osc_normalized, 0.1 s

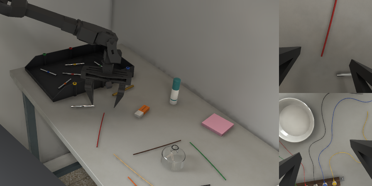R 314 -725 209, -4 4 -100, 8 100 4, 66. L 473 147 54, -11 -3 -99, -63 78 4, 66. Camera -118 -470 665, 65 52 -55, 67 -73 9

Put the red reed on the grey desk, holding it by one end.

[0.000, 0.000, 0.000, 0.000, 0.000, 0.000, -1.00, 0.002, -0.001, 0.095, -0.003, -0.005, 0.002, -1.00]
